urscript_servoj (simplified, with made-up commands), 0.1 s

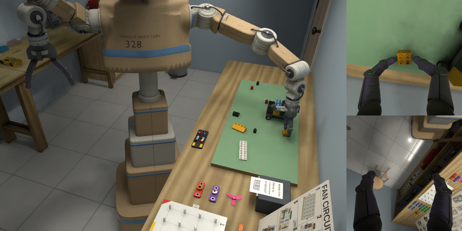R joints -37 146 45 86 -84 42 37, 404 -369 404, 0 0 -100, 0 100 0, 126, tips 0 -74 146, 0 74 147. L joints 65 58 -87 40 -64 4 56, 364 623 48, 5 5 -100, -96 29 -3, 40, tips 0 29 146, 0 -28 146. Torso joints 587. Base. Camera 1369 -84 892, -81 13 -57, 16 99 0
right: servoj([-0.6490, 2.5569, 0.7798, 1.4987, -1.4591, 0.7308, 0.6535])
right: rq_move(0)
right: set_thumb([0.000, -0.074, 0.146])
right: set_index([0.000, 0.074, 0.147])
left: servoj([1.1387, 1.0155, -1.5206, 0.6912, -1.1206, 0.0686, 0.9690])
left: rq_move(175)
left: set_thumb([0.000, 0.029, 0.146])
left: set_index([0.000, -0.028, 0.146])
set_torso([0.587])
set_base([0.000, 0.000, 0.0000])

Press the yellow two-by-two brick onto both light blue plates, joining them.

left: servoj([1.1310, 1.0004, -1.5261, 0.6636, -1.1082, 0.0792, 0.9608])
left: set_index([0.000, -0.027, 0.147])
